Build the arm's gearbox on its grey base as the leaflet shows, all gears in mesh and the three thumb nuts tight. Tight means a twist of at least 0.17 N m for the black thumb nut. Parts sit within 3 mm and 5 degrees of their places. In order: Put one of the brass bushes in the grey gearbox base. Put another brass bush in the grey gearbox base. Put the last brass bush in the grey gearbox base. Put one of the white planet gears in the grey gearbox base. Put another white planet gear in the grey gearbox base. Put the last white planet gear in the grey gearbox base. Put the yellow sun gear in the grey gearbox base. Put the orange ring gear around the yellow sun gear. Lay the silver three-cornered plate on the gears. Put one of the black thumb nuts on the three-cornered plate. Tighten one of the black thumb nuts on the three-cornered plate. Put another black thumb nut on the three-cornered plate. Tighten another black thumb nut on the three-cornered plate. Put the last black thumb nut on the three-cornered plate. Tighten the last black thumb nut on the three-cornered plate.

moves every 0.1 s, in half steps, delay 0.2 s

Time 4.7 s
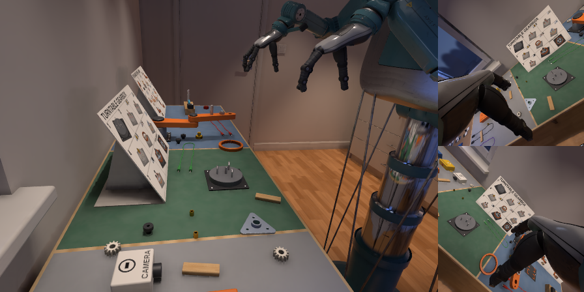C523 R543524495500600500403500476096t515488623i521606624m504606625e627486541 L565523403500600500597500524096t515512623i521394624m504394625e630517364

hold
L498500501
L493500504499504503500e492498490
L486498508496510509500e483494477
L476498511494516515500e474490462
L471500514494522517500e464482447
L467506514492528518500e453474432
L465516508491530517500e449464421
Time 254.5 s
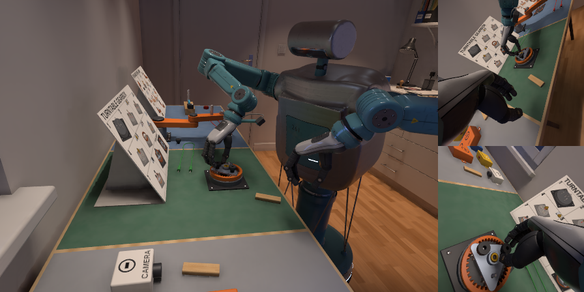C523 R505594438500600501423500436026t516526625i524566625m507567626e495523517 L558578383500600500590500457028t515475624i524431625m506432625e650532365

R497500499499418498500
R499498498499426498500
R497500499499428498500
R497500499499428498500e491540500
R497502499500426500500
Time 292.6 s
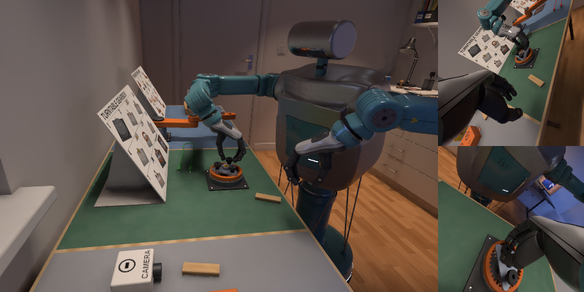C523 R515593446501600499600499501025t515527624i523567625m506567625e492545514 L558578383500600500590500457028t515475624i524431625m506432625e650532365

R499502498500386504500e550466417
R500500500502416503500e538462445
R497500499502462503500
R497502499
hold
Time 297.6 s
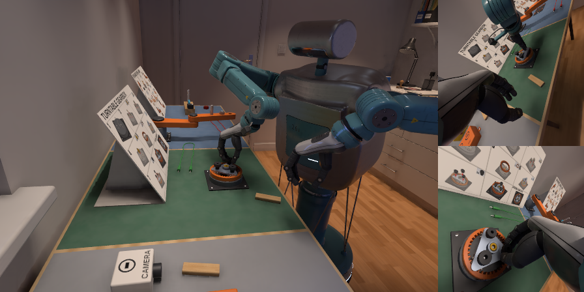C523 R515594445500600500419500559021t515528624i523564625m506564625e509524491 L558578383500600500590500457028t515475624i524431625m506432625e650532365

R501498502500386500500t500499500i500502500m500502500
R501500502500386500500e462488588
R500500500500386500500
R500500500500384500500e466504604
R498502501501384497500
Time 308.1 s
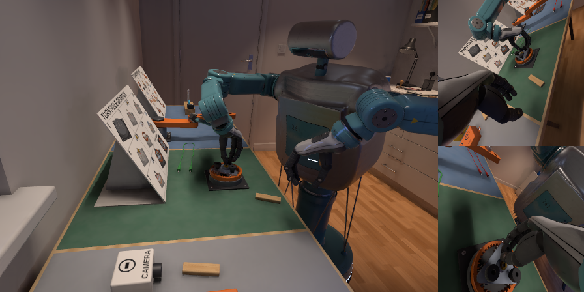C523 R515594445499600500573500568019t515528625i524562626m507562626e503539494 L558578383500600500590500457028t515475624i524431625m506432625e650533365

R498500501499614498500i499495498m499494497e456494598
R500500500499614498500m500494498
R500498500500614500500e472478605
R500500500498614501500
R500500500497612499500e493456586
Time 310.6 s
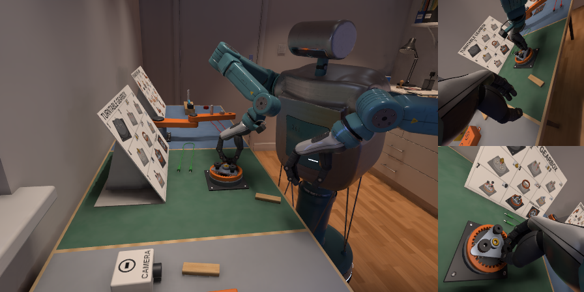C523 R515594445500600499409500542016t514530624i523561624m507561625e508517496 L558578383500600500590500457028t515475624i524431625m506432625e650533365

R502498499502560499500
hold
hold
R500498500500498500500t503511497i499496499e494506506
R498498501500486500500t501505499i499498500m500497499e489510509
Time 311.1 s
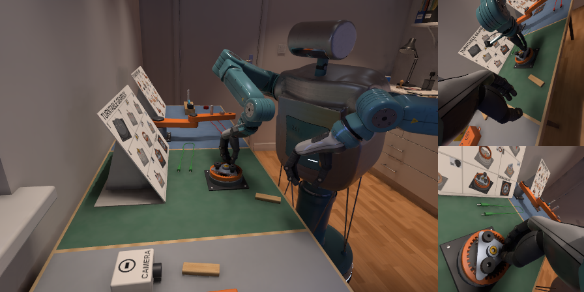C523 R515594445499600500446500584016t515531624i524562625m506562626e511523488 L558578383500600500590500457028t515475624i524431625m506432625e650533365

R498498501501448497500t500499500i500500499m500501500
R500498500501410497500i500501500
R500496500502388499500t500499500i500502500m500502500
R500496500502384499500t500499500i500503501m500502500
R501496502502384499500t499498500i500502500m500502500
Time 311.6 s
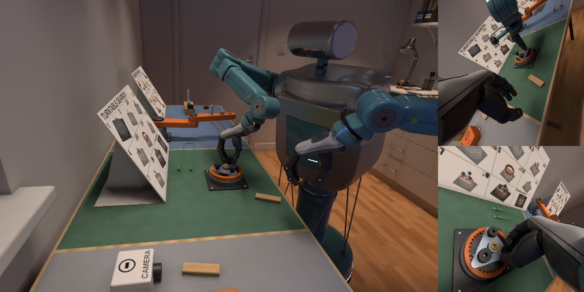C523 R515594445500600499415500553019t515528624i524563625m506563626e509522492 L558578383500600500590500457028t515475624i524431625m506432625e650533365

R501498502500384500500m500502500e463480582
R501500502500386500500
R501500502502386499500m500502500
R500500500501384497500i500501501e465510609
R498500501499386498500
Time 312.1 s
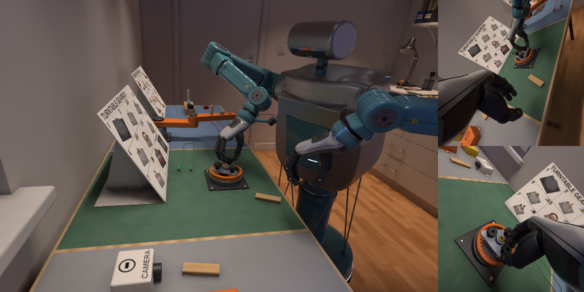C523 R515594445499600500412500453024t515526624i524565625m506566626e500517510 L558578383500600500590500457028t515475624i524431625m506432625e650533365

R499500503499398498500i500501500
R498502501500410500500t501500500e493500554
R497500499499418498500i500501500
R497498499499428498500
R496500497499434498500e489530513
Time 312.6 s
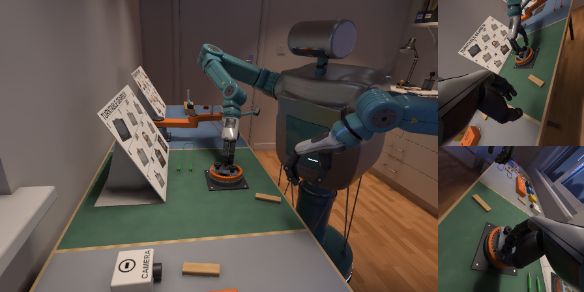C523 R515594446499600501486501401025t515526624i524566625m506567626e494519532 L558578383500600500590500457028t515475624i524431625m506432625e650533365

R496500497500436500500e479566512
R498500501500430500500
R498500501500422500500
R500500500500414500500
R502502499500402500500
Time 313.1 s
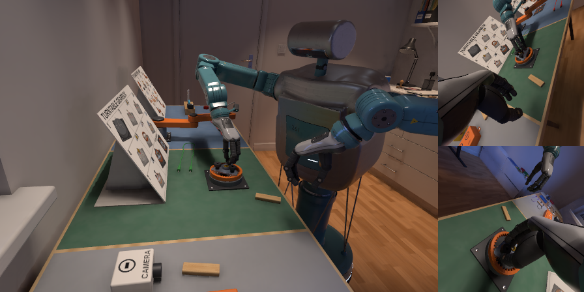C523 R515594446500600500546500411026t515526624i524567626m506567626e491529535 L558578383500600500590500457028t515475624i524431625m506432625e650533365

R502500499500392500500e507538418
R502500499500386500500
R502500499501384502500e528512393
R500504500501384502500
R499502498501384502500e546498397
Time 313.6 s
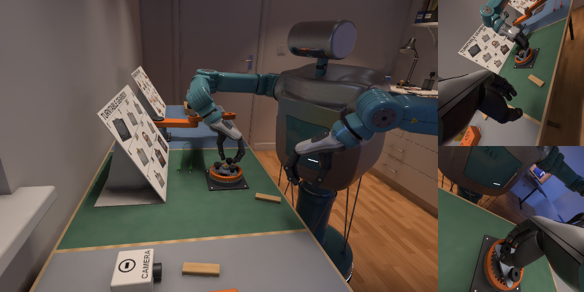C523 R515593445500600499599499484026t515526624i524567626m506567626e491541519 L558578383500600500590500457028t515475624i524431625m506432625e650533365

R500504500502384503500
R500504500500388504500e548476421
R500504500502424503500
hold
hold
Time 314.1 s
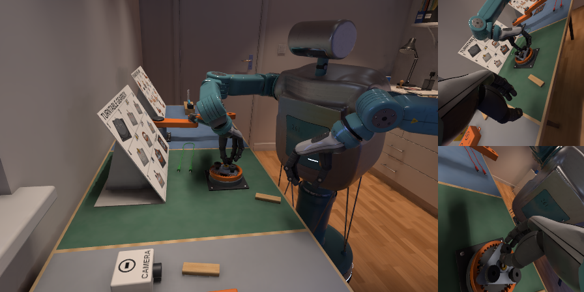C523 R515594445501600500564499577026t515526624i524567626m506567626e504540493 L558578383500600500590500457028t515475624i524431625m506432625e650533365

R497500499
hold
hold
R500500500500502500500t500505500i500494500m501494500
R500500500500506500500
R500500500500512500500t499505500i500494500m500494500
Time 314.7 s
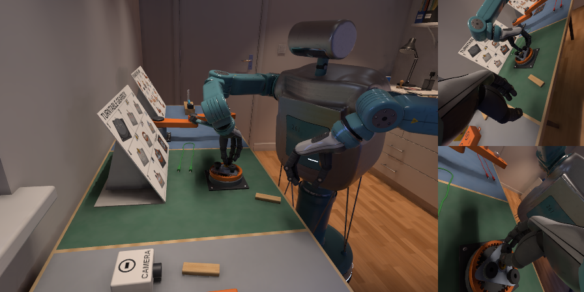C523 R515594445500600500562500578025t516527624i524567626m506567626e504540492 L558578383500600500590500457028t515475624i524431625m506432625e650533365

R500500500500524500500t500502499i500499499m500498499e492496514
R500500500498558501500t501507498i499497499m499497498
R498500501498592501500t502512496i499495498m500495497e462500563
R498500501500610500500t502513496i499494498m500494497
R500500500499614498500i499493498m500493497e457494595
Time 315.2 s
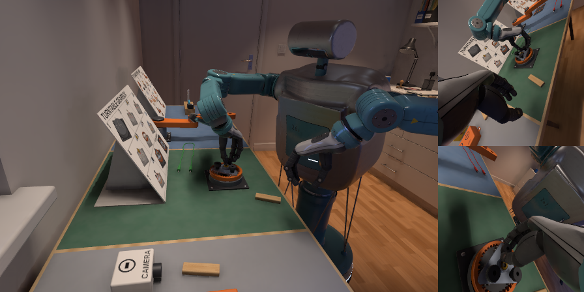C523 R515594445499600500578501563018t515530624i524563625m507562626e501540496 L558578383500600500590500457028t515475624i524431625m506432625e650533365

R500500500499614498500
R500498500499614498500m499494498e472480605
R500498500499614498500
R500498500497612499500e493454586
R500500500497600499500
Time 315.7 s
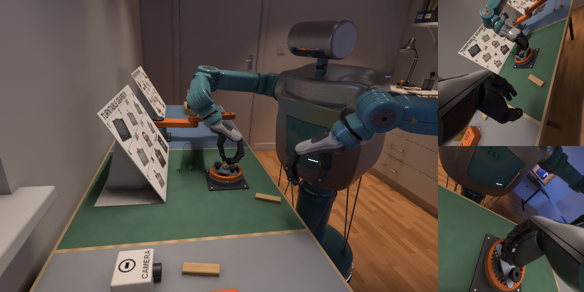C523 R515594445499600501594501467016t515531624i524562625m507562625e491538520 L558578383500600500590500457028t515475624i524431625m506432625e650533365

R500500500498588501500e516420532
R500498500500578500500e529402507 Le500502500
R500498500499564498500
R500498500499554498500
R500500500499550498500e533438477
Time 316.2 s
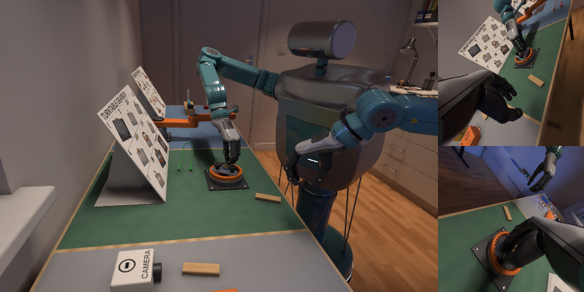C523 R515594445499600501536501407016t515531624i524562625m506561625e493520533 L558578383500600500590500457028t515475624i524431625m506432625e650533365

R502500499500548500500e511480491 Le500494500
R503500501502556499500e484530504
R500500500500576500500e471554502
R499500498498598501500
R499498498498610501500
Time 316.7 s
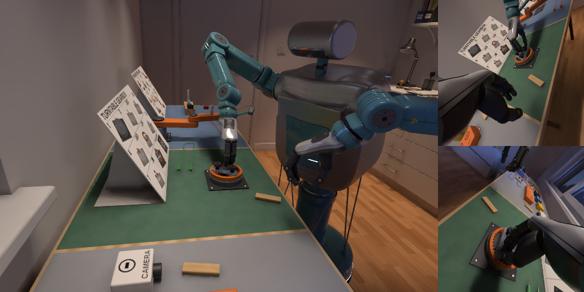C523 R515594446500600501490501401016t515531624i524562625m506562625e498510530 L558578383500600500590500457028t515475624i524431625m506432625e650532365

R499498498500614500500e524494407
R499498498500616500500
R499498498501616502500e541496397
R500500500501616502500
R500498500501616502500
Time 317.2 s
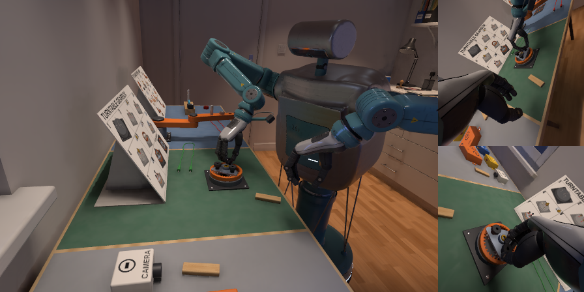C523 R515594445501600500413500451016t515530624i524561625m506561625e500514513 L558578383500600500590500457028t515475624i524431625m506432625e650532365

R500498500500616500500e536518429
R500498500502614499500e538514437
R500498500502614499500
R500498500502606499500e510544465
R500498500502566499500
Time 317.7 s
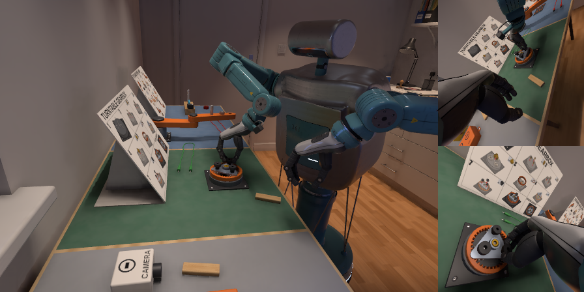C523 R515594445500600499413500549016t514530624i524561625m506561625e510517493 L558578383500600500590500457028t515475624i524431625m506432625e650532365

Rt504513497
hold
hold
hold
R500498500502498499500t502506498i499498499m500497499
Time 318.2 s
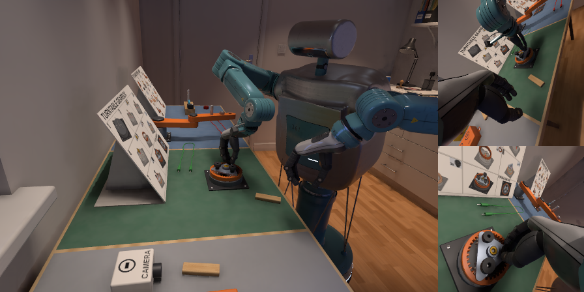C523 R515594445499600500446500584016t515530624i524561625m506561625e511523488 L558578383500600500590500457028t515475624i524431625m506432625e650532365

R500498500502486499500t500499500i500501500m500501500e491510505
R500498500501448497500
R500496500501410497500t500499500i500501500m500502500
R501496502500390500500t500498500i500502500m500502500
R503496501500386500500t500498500i500503500m500503500
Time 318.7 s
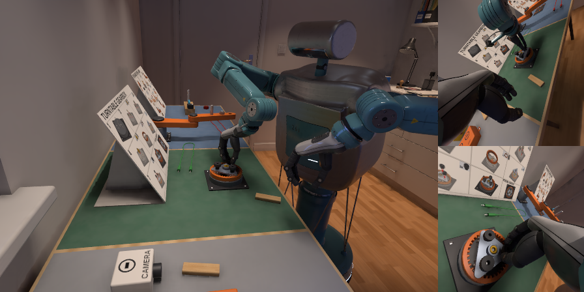C523 R515594445500600500433500575019t514529624i524562625m506563626e510524490 L558578383500600500590500457028t515475624i524431625m506432625e650533365

R501498502502384499500t500498500
R500500500502384499500t500499500i500503500m500502500e462482583
R500500500500386500500
R500500500499386498500e462502601
R501502502499386498500
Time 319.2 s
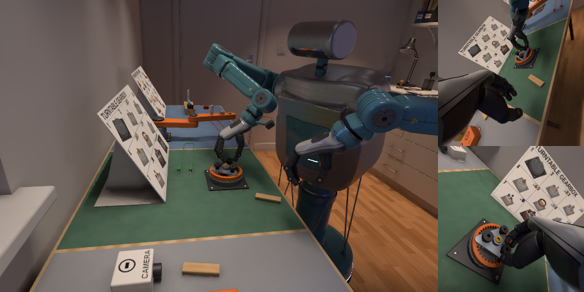C523 R515594445500600500402500481025t515526624i524565625m506566626e501518505 L558578383500600500590500457028t515475624i524431625m506432625e650532365

R498500501500388500500e474510601
R498500501500398500500
R498500501501410497500
R497500499501420497500m501500500
R496498497499428498500
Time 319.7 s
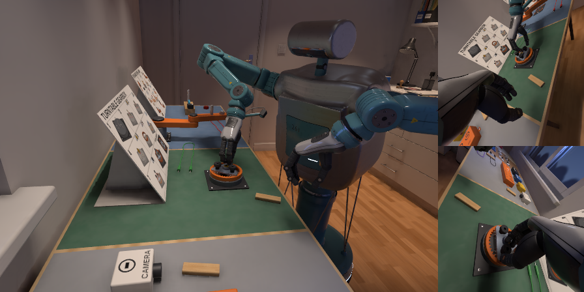C523 R515594446499600501463500407026t515526624i524567625m506567626e494519530 L558578383500600500590500457028t515475624i524431625m506432625e650532365

R496500497499434498500
R496500497499436498500t501501500e483556510
R497500499500432500500
R498502501500422500500
R500500500500414500500
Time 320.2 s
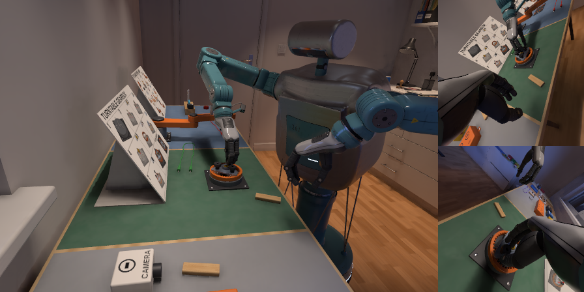C523 R515593445500600500528500404026t515526624i524567625m507567626e492525535 L558578383500600500590500457028t515475624i524431625m506432625e650532365

R502500499500402500500
R502500499500392500500e507540418
R502502499500384500500
R500502500501384502500e528512393
R500502500501384502500
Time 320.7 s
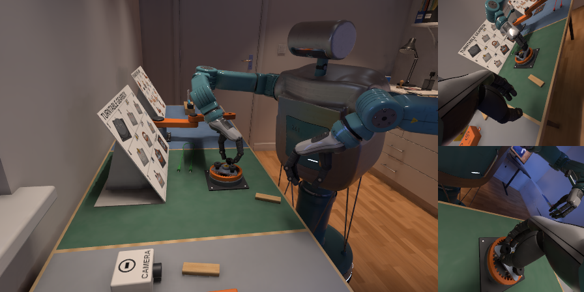C523 R515593445500600500589500454025t515527624i524567625m507567626e490540524 L558578383500600500590500457028t515475624i524431625m506432625e650532365

R500502500501384502500e544498398
R500504500501384502500
R499504498500388504500e549478423
R499502498500426504500
R497500499502470503500
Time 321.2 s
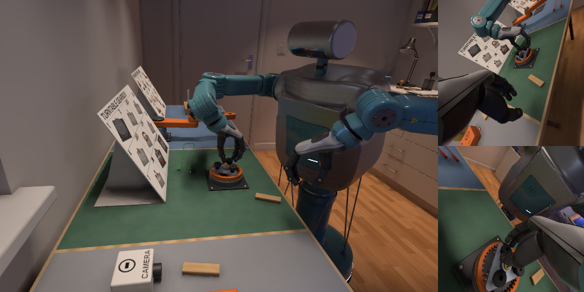C523 R515594446502600499584499554025t515527624i524567625m507567626e500543498 L558578383500600500590500457028t515475624i524431625m506432625e650532365

R498502501501494502500
hold
hold
R498500501501504502500t500505500i500496500m500494500
R498500501501506502500e499492503
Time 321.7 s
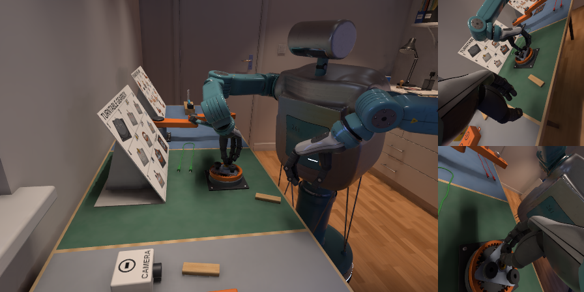C523 R515594445501600500562500579025t516527624i524567625m507567626e504540492 L558578383500600500590500457028t515475624i524431625m506432625e650532365

R500500500500512500500i500495500m500494500
R500500500500524500500t500499500i500495500m500499499
R500500500500560500500t500505498i500499499m499496498
R498500501498594501500t501511497i499498499m499494497e461500561
R498500501498610501500t502515496i499496498m499493497
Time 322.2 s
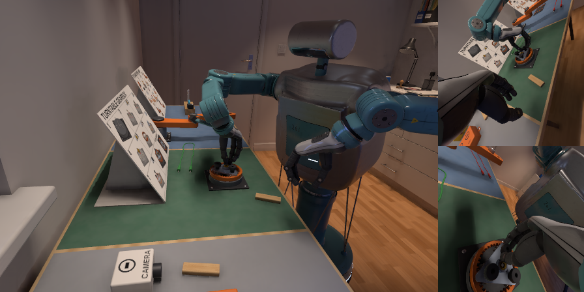C523 R515594445500600500569500572019t515528625i524562626m507563626e503539494 L558578383500600500590500457028t515475624i524431625m506432625e650532365

R500500500499614498500e457494595
R500500500499614498500t502512497
R500498500499614498500i499495499e472480602
R500498500499614498500
R500498500497612499500e493454586
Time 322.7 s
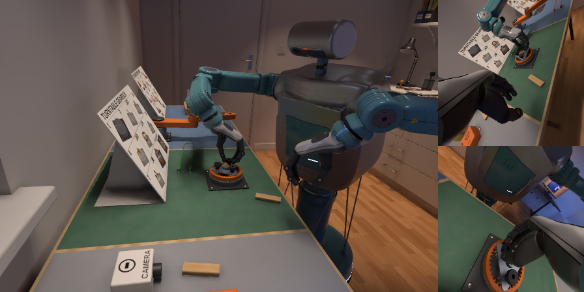C523 R515594445499600500599501487016t515531624i524562625m506562625e493539514 L558578383500600500590500457028t515475624i524431625m506432625e650532365

R500500500497600499500
R502500499497586499500e515422535
R501498497499578498500
R502498499500566500500e537402484
R500498500500554500500
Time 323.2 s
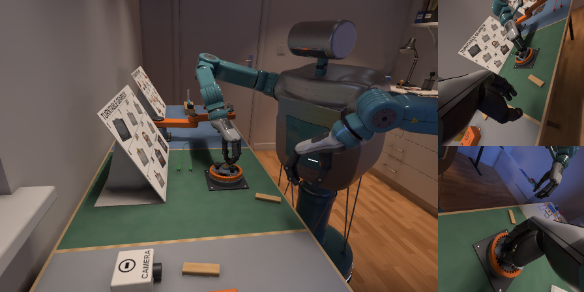C523 R515594445499600500548501412016t515531624i524562625m506561625e492526533 L558578383500600500590500457028t515475624i524431625m506432625e650532365

R500500500499550498500e533438477
R500500500499548498500t501510497i499496499m500495499e507486496
R503500501502558499500t500508498i499497499m500496499e481536506
R500500500500580500500t501510497m500495498e473556497
R499500498498600501500t502511497i499495498m500493497
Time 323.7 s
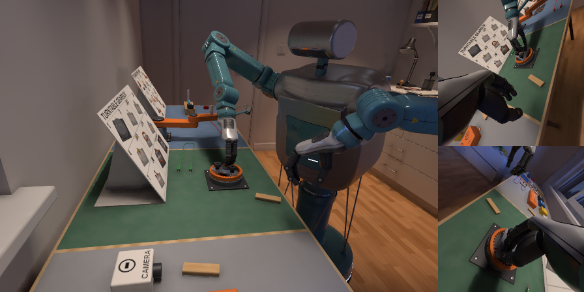C523 R515594446500600500500500400016t515531624i524562625m506562625e499508529 L558578383500600500590500457028t515475624i524431625m506432625e650532365

R499498498498610501500t502512497i499494498
R499498498498614501500e524494407
R499500498500616500500
R499498498500616500500e541496397 Le501500502
R500498500500616500500
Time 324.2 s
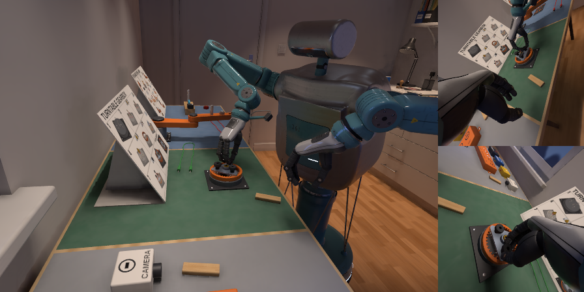C523 R515594445500600500424500435016t514531624i524562625m506562625e498515518 L558578383500600500590500457028t515475624i524431625m506432625e650532365

R500498500501616502500
R500500500503616501500e538516428
R500500500502616499500e538514437
R500498500500616500500t504513496i499496499
R500498500502602499500
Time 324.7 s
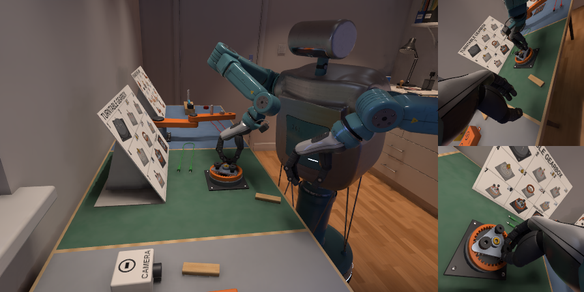C523 R515594445500600499405500532016t514530624i524561625m506562625e508517495 L558578383500600500590500457028t515475624i524431625m506432625e650532365

R500498500502560499500
hold
R501498502
hold
Rt505512497m500494498
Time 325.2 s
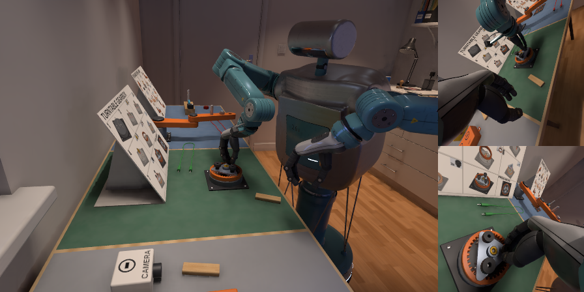C523 R515594445499600500446500584016t513531624i523561625m506562626e512522488 L558578383500600500590500457028t515475624i524431625m506432625e650532365

R500498500500498500500t502505499i500498499m500497499e493510504
R500498500500494500500t500499500i500501500m500501500e490514506
R500498500500462500500t500499500i500501500e484510513
R500498500500420500500t500499500i500502500m500502500
R501496502500392500500t500498500i500502500m500502500
R501496502502386499500t500498500i500503500m500503500e476464552
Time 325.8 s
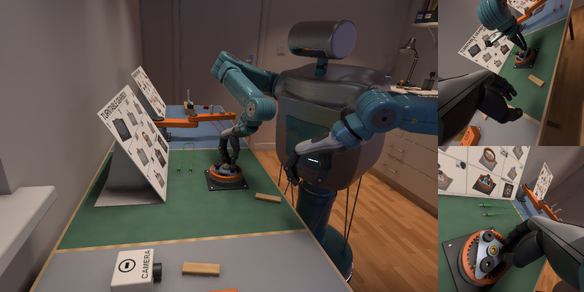C523 R515594445499600500437500578019t513529624i524562625m506563626e510524489 L558578383500600500590500457028t515475624i524431625m506432625e650532365

R500498500502386499500t500498500i500502500
R500500500500386500500t501499500
R500500500499384498500t502500500i500501500e461490590
R501500502499386498500
R501500502500386500500i500501500m500500499e464506607
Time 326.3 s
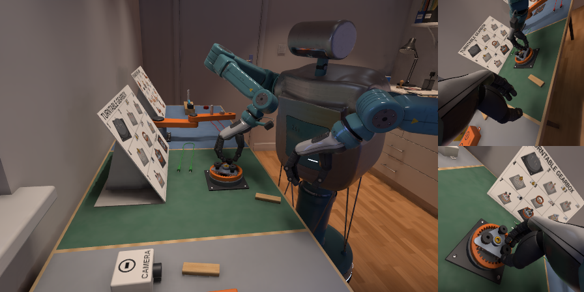C523 R515594445500600500401500488025t513526624i524565625m506567626e502518504 L558578383500600500590500457028t515475624i524431625m506432625e650532365

R500502500500386500500
R498500501500394500500e483508585
R498500501501408497500
R497500499501416497500
R496500497499426498500
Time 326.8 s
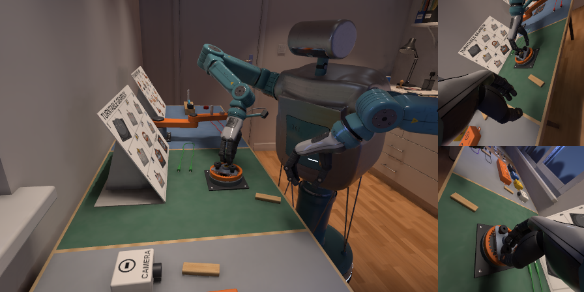C523 R515594446499600500459500409025t515526624i524567625m506567625e494519529 L558578383500600500590500457028t515475624i524431625m506432625e650532365

R496498497499434498500
R496498497500436500500e483550511
R497500499500432500500
R498504501500424500500
R500500500500416500500
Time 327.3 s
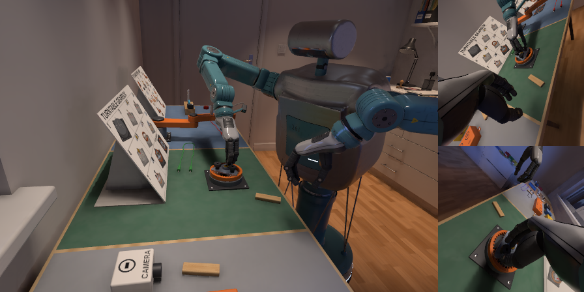C523 R515593445499600500524500403025t515526624i524567625m506567625e492523535 L558578383500600500590500457028t515475624i524431625m506432625e650532365

R502500499500406500500
R500500500500394500500
R500502500500386500500e514530405
R502502499500384500500
R502502499501384502500e535506389
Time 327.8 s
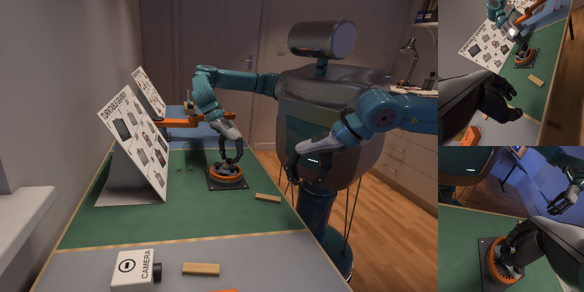C523 R515594446500600500586500449025t515527624i524567625m506567625e490540525 L558578383500600500590500457028t515475624i524431625m506432625e650532365

R500502500501384502500
R499502498502384503500e548494402
R499504498502384503500e551482414
R499502498502412503500e540474444
R498500501500458504500
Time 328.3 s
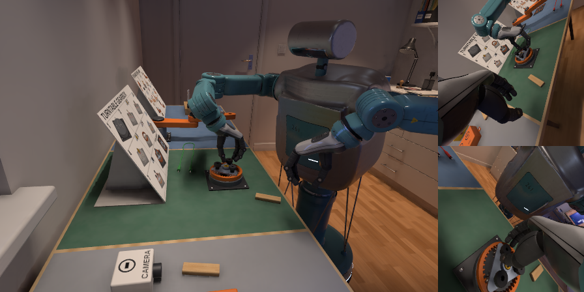C523 R515594445501600499587499549025t515527624i524567625m506567625e499542500 L558578383500600500590500457028t515475624i524431625m506432625e650532365

hold
hold
R499500498501500502500
hold
R500500500
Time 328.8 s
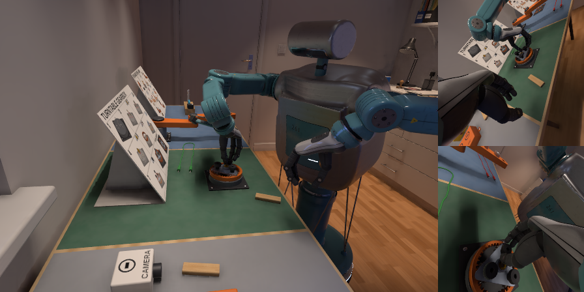C523 R515594446500600500562500578025t515527624i524567625m506567625e504539493 L558578383500600500590500457028t515475624i524431625m506432625e650532365

Rt500504500i500498500m500497500
R500500500500504500500t500505500i500496500m500496500
R500500500500508500500t500505500m500496500
R500500500500514500500t500499500i500496500m500496500
R500500500500526500500t500502499i500501500m499500500
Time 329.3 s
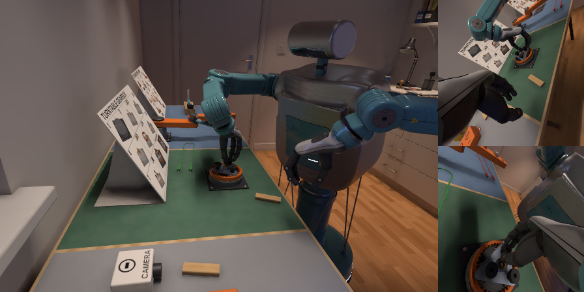C523 R515594445500600500563500577020t515529625i524564625m506564625e504539492 L558578383500600500590500457028t515475624i524431625m506432625e650532365

R500502500500556500500t501506498i500499499m500499499e479500532
R500502500500584500500t501511497i499498499m500497498
R498500501500598500500t502511497i499496499m500496498
R499498503499602498500e459496587
R501498502499604498500t505509498i499496499
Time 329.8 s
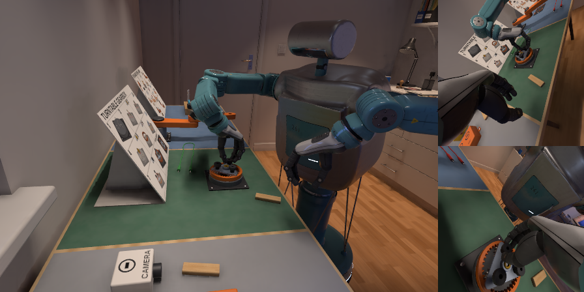C523 R515594445499600500592501540017t513531624i524563625m506563625e500540499 L558578383500600500590500457028t515475624i524431625m506432625e650532365

R501498502500604500500t507509498i499496499e470484599
R500498500497604499500m500496499
R501500502499594498500t508509498e487472583
R502498503498558497500
hold
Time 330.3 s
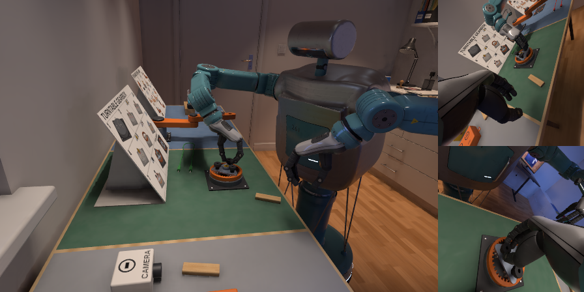C523 R515594445499600500587501451015t511532623i524563625m506561624e491537522 L558578383500600500590500457028t515475624i524431625m506432625e650532365

hold
Rt510509498i499495499
hold
R503500501501498502500t505504499i499498499m500499499
R503500501501494502500t499500500i500501500m500501500
R503500501501468502500t500499500
